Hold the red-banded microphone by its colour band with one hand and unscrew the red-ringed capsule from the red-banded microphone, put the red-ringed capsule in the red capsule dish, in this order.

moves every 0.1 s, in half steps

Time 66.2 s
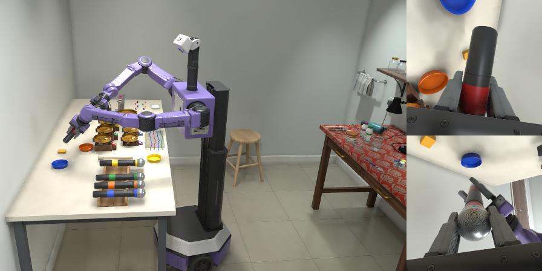C524 R345700757457548424589511456047e410647867 L326722736443575533422438506038e438679694

R500500500500500500500
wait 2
R501498502
hold
R502498499500500500500
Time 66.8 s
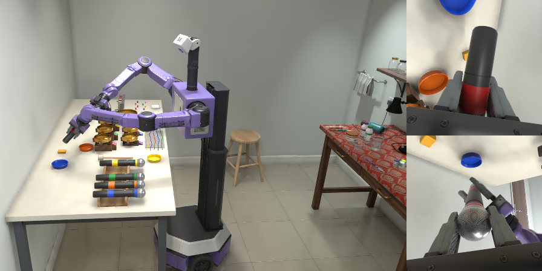C524 R344700757457548424589511456047e410647867 L326722735443575533422438506038e438679694

hold
hold
R501500502
R501500502498502497513
R502498503490514481500
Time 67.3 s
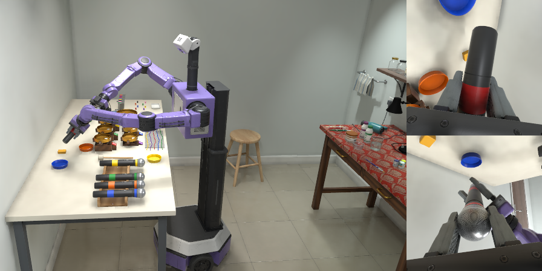C524 R344700757457548423589511457047e410647867 L326722735443575533422438506038e438679694

R503498505478526459500
R504498502464540435500
R503498501454552416500
R503500501446560404500
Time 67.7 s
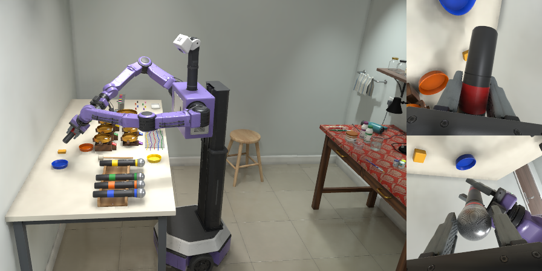C524 R345700757457548424579480443060e410647867 L326722735443575533422438506038e439679694

R502500499444564398500e503484491
R501502497443566396500
R501500497444564401500
R499500498459548427500
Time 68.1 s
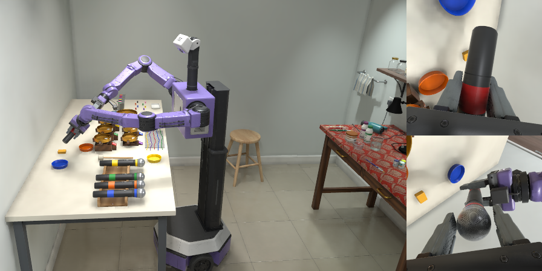C524 R345700757457549424532430437060e410644865 L326722735443575533422438506038e439679694

hold
hold
hold
hold
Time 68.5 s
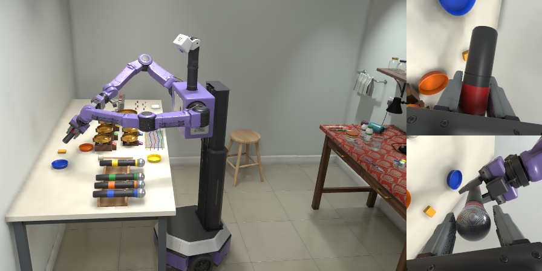C524 R344700757456548424511419442060e411642864 L326722735443575533422438506038e439679694

R503500501
hold
hold
hold
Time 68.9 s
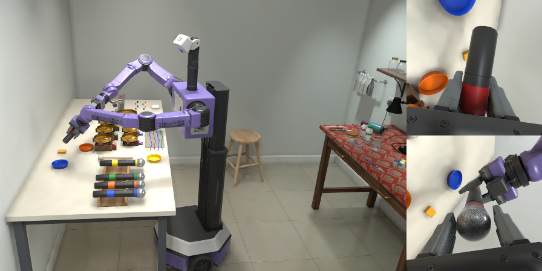C524 R345700757456548424511419442060e411642864 L326722735443575533422438506038e439679694

R500498500509488518460
R500498500520476537460
R501498502535460563460
R501498502547448582490
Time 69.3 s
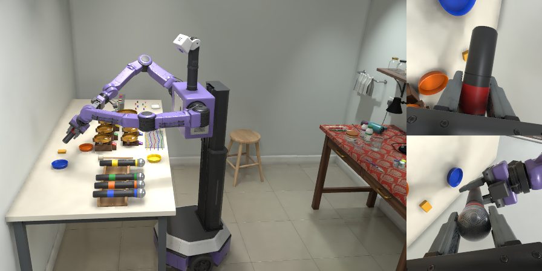C524 R344700757457548424528427438047e410644865 L326722735443575533422438506038e439679694

R503498501553440594490
R503498501557436601490
R504498502559434603500
R504498502556436599500
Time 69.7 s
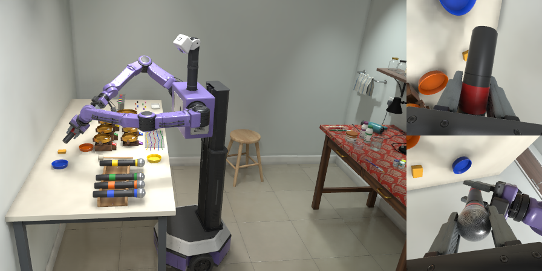C524 R344700757456548424575473440047e410645866 L326722735443575533422438506038e438679694

R504498502541452573500
hold
hold
R500498500504496507500
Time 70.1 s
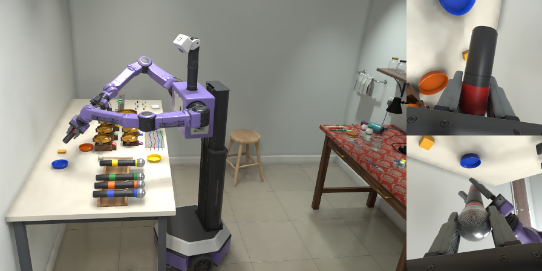C524 R345700757457548424589509455047e410647867 L326722735443575533422438506038e439679694

hold
hold
hold
R504496507
R509492513499502498500
